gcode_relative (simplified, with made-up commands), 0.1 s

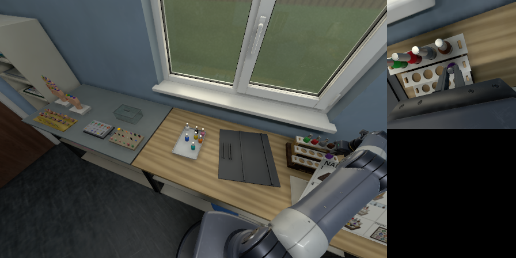R 664 -430 139, 35 -1 -94, -3 -100 0, 14. Base. Camera 16 177 810, 63 22 -75, 32 -95 0

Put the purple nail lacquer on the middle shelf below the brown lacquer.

G91 G1 X0.0 Y0.0 Z0.0 A0.1 B0.0 C0.0 S28.1
